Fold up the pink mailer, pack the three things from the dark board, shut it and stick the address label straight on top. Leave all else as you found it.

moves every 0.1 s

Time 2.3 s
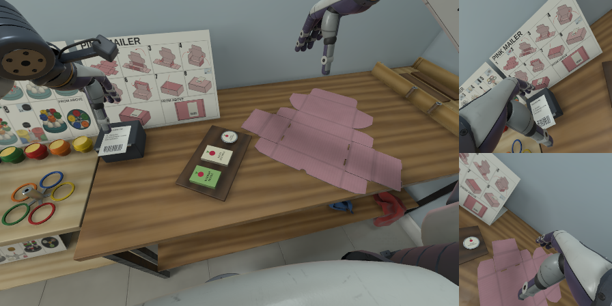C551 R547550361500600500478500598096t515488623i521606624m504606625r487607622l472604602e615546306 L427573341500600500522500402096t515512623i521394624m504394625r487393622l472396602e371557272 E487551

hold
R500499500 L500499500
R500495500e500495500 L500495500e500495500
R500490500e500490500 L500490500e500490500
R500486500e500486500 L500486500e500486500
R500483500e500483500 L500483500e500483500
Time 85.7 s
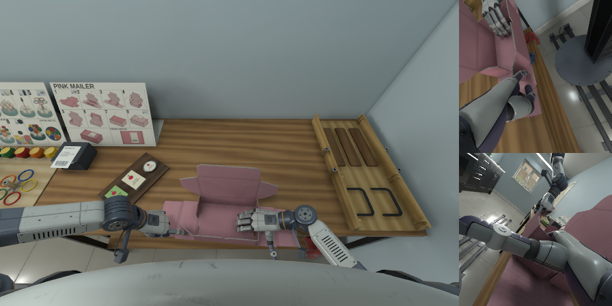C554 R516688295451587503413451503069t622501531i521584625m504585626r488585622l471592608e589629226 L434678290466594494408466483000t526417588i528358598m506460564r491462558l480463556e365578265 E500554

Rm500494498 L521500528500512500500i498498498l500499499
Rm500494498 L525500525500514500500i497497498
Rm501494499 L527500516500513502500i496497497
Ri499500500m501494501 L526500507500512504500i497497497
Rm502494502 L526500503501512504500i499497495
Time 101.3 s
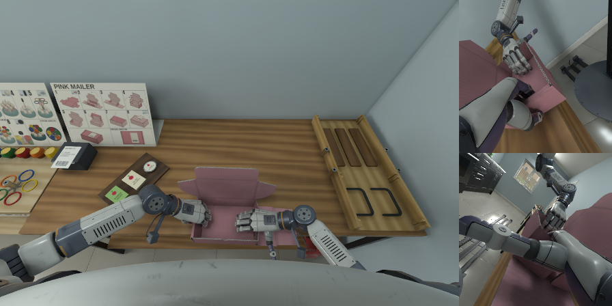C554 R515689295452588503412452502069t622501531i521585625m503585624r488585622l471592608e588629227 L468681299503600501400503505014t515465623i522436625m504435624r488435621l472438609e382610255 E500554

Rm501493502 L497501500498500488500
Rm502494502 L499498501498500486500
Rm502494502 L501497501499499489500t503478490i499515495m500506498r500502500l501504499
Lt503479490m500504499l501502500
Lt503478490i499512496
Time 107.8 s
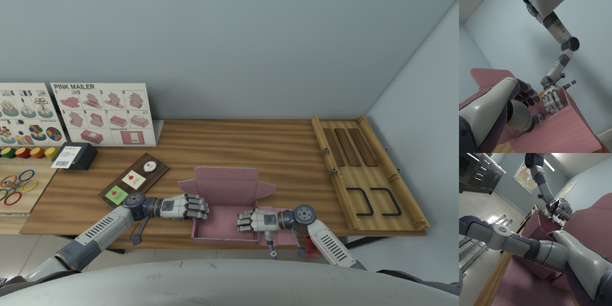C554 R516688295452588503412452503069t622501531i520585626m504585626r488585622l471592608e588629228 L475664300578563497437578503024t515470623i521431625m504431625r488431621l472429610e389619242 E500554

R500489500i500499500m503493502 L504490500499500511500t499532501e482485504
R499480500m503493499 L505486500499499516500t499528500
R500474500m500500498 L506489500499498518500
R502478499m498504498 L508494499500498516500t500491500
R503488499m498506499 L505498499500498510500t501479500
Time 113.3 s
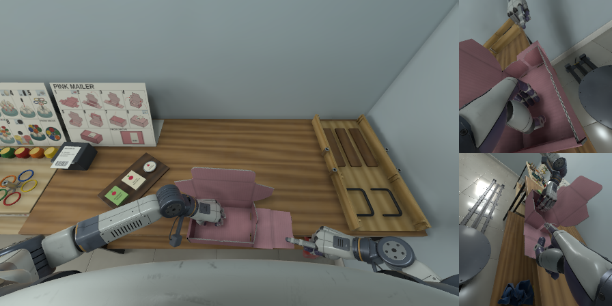C554 R569674274482598507410481539000t529583587i527645595m505531575r492526573l479542607e614595195 L481679298497600499400497493029t515475625i521431625m504431625r488431621l472429610e388614261 E500554

R516518479500511498500i500498502m500502497r500502497 L498516500
R510525476501512500500m500502497r499502497 L499514500
R506531473501513502500t499500500m500502497r499502497 L500513500
R504536469501514502500m500502497r500502497 L500512499
R502530475501512502500m500502497r500502497 L499511499i500499501
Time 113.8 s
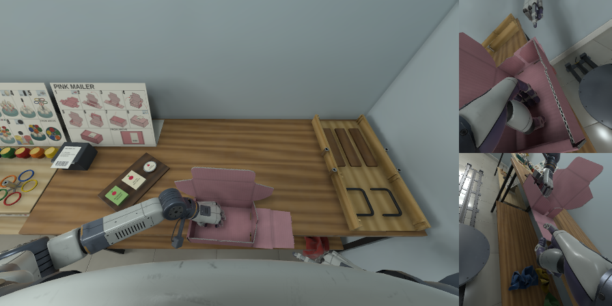C554 R573690260482598513422478559000t527584587i527643597m505534570r491529568l479542607e599597182 L481684299497600500400497493028t515476625i521433624m504432624r488431621l472429610e390616261 E500554

R500514488501506501500m500502497r500502497 Lm500498501
Rm500502497r500502497 Li500497502
Rm500503498r500502497 Lt500498500i500496502
Rm500503498r500502497 Li500495502
Rm500503498r499502497 Li500493502m501497502
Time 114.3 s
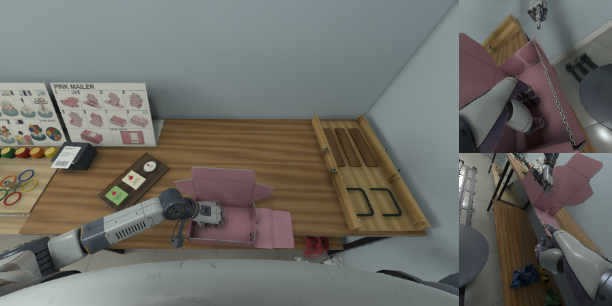C554 R573692259482597514424477561000t527584587i527643597m505539566r491532563l479542607e594598179 L482684299498600500400498493029t515477625i521435625m504432625r488431621l472429610e390616261 E500554

Rm500502498r499502498 Lt500496500
R500500502r500503498 Lt500496499i499492502
Rr500503498 Li499491502
Rr500503498 Lt500496499
Rr500502498 Li499490502
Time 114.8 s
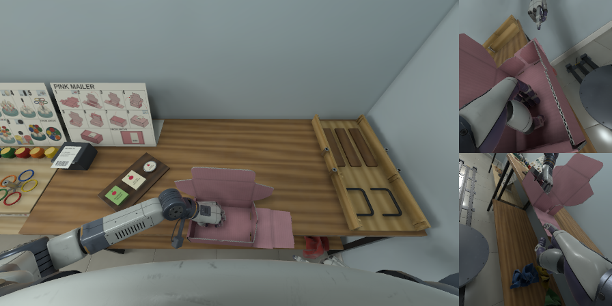C554 R573692259482597514424477561000t527584587i527643597m505540564r490537559l479542607e595598179 L482684299499600500400499493025t515473624i521435625m504432625r488431621l472429610e390616261 E500554

Lt500501501i500489502m500496502
R499502501500501500500 Li500488502
R496515500500506500500 Lt500502501i500487502
R492528498501511501500 Lt500503500i500487502
R491527501501511501500 Lt500504500i500486502
R492518507500508500500 Li500485502m500496502
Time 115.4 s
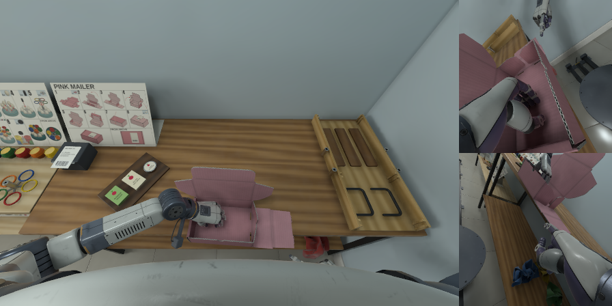C554 R570700259483597517432476569000t527584587i527643597m505540564r491537559l479542607e586604179 L482684299498600500400498493026t515474624i521434625m504432625r488431621l472429610e390616261 E500554

R492508519 L497511500t500503500i500485502
R492501527 Li500485502m499496502
R496490524500497500500 Li500484502
R499479515500494501500e522492506
R499470510500492501500i499501500 Li500483502
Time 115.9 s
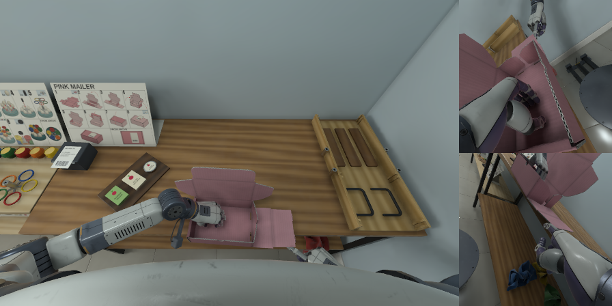C554 R567698268483597517431476568000t527584587i527643597m505540564r491537559l479542607e590606184 L481684299499600500400499494029t515476624i521434625m504431625r488431621l472429610e390616261 E500554

R498467510501491501500i498501499 Li500483502
R494468513502488503500i498501498 Li500482502
R489470514503486506500i498502497 Lt500499500i501482502
R484475514504486507500i500503496 Li501482502
R480480514504486506500i502504494 Li501481502m500497502
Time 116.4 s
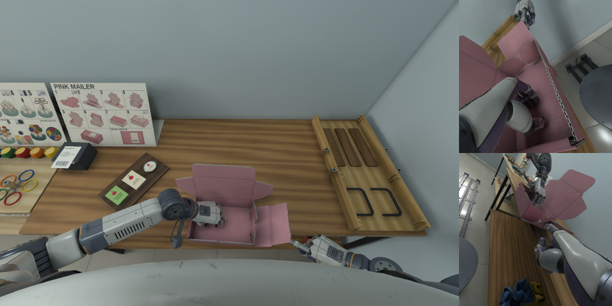C554 R563682274473595517420468550000t527584587i524643597m505540564r491537559l479542607e601602188 L481684299499600500400499494029t515476624i521433625m504431625r488431621l472429610e389616261 E500554

R476482514503486506500i504504495
R473483514502486506500i506502498 Li501481502
R468485515501485504500i505498503 Li501481502
R466488516501484503500i504496505 Li501480502m499498502
R477493511500489502500i500496506
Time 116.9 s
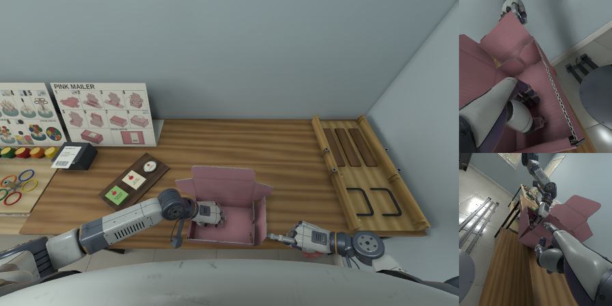C554 R547673282462592512412460526000t527584587i530643597m505540564r491537559l479542607e606608201 L481684299499600500400499494029t515476624i521433625m504430625r488431621l472429610e389616261 E500554

R492498504i497497504
Ri493499502 Li501480502m499498502
Ri491501498 L498511500500500503500
Ri492504495
Li501481501
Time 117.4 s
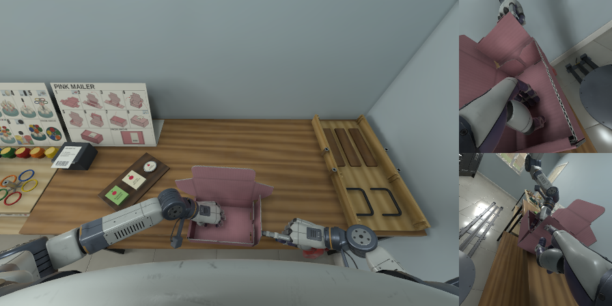C554 R545672282460591510411459522000t527584587i521642599m505540564r491537559l479542607e606609203 L481684299499600500400499494030t515476624i521431626m504431626r488431621l472429610e389616261 E500554

R500501503i502503495
R500502503i510503496
Ri510503496
Ri510500499 Li501484501m500499501
Ri508498501
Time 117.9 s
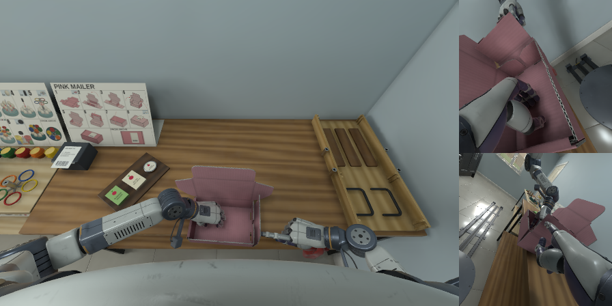C554 R545673283460591510412459523000t527584587i530646593m505540564r491537559l479542607e606610204 L481684299499600500400499494031t515476624i521428626m504431626r488431621l472429610e389616261 E500554

Ri503497503
R510504501t493465530i490448531m500506537r499503535l498529504 Li500486501
R528511500500499500500t489435537i486416529m499539560r495543562l495545502 Li500487502
R538517500500498500500t489435529i489424515r496544554l496537501 Li500488502m499499501
R536521501500497501500t494458510i496473501r497536522l498515499
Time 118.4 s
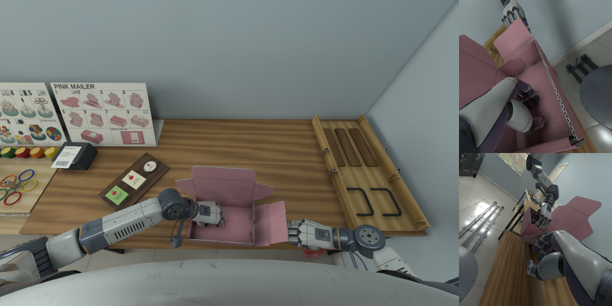C554 R554677282460591510411459521025t517529623i520569625m504569621r487567618l474582610e608609204 L482684299499600500400499494031t515476624i521428626m504431626r488431621l472429610e390616261 E500554

R528520502500497501500t498480501i500512501m500516504r500510502l500504499 Li500489501
R521513503500497501500i501520502r501508501l500502499
R517502503500497501500i501514501r501508501l499504499 Li500489501
R514489503500497501500i501506500 Li500490501
R512479503500497501500
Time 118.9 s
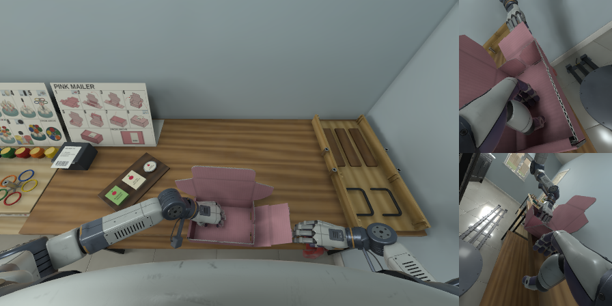C554 R565680283457590508411456516060t515509624i521584626m504585625r488585621l473587609e610609208 L482684299499600500400499494031t515476624i521429626m503431626r488431621l472429610e389616261 E500554

R512475504500497502500 Li500491501m500498500
R507481507500497502500e511491506 Li500491502
R500492510500497502500 Li500492502
R491504516500496503500 Lm501498501
R484515524500495504500 Li500492502m501500500
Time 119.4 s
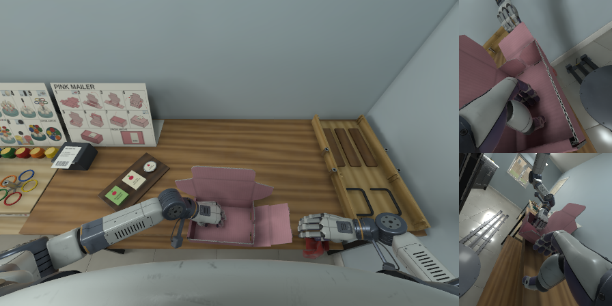C554 R567673287453588506412453510060t515509624i521584626m504585625r488585621l473587609e613608213 L482684299499600500400499494031t515476624i521430626m504430626r488431621l472429610e389616261 E500554

R476508524500495504500 Lm500501499
R470486514 Li500492501
R467471506 Lm500501500
R465468502 Li499492501
R464472503
